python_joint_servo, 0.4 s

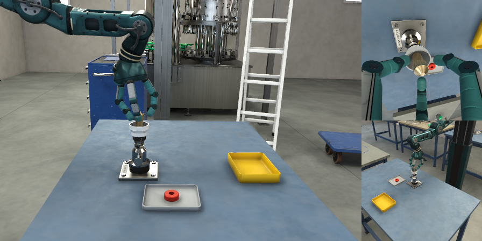R joints 8 62 27 12 -111 29, 646 -77 179, 21 -15 -96, 79 -56 26, 48, tips 0 -32 152, 28 16 152, -28 16 152. Torso joints 807. Base. Camera 636 -930 416, 14 95 -28, 99 -14 3
arm.servo_j([0.140, 1.076, 0.476, 0.204, -1.935, 0.512])
arm.gripper.move(0.048)
arm.move_thumb(0.000, -0.032, 0.152)
arm.move_index(0.028, 0.016, 0.152)
arm.move_middle(-0.028, 0.016, 0.152)
torso.move(0.807)
base.move(0.000, 0.000, 0.000)

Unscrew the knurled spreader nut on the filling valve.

arm.servo_j([0.149, 1.019, 0.601, 0.425, -1.679, 1.444])
